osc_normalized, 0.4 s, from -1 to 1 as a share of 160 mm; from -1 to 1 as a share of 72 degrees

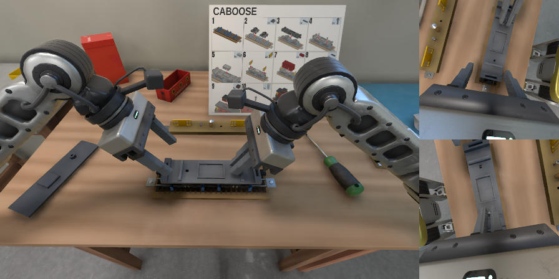R 328 -57 72, 0 44 -90, 100 -1 0, 8. L 342 85 96, 1 -50 -87, -100 -3 0, 68. Base. Head 0 48. Camera 119 0 387, 67 0 -74, 0 -100 0

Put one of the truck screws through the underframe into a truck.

[-0.002, 0.001, -0.028, 0.000, 0.000, 0.000, 0.89, 0.000, 0.000, 0.000, 0.000, 0.000, 0.000, -0.24, 0.000, 0.000, 0.000, 0.000, 0.000]
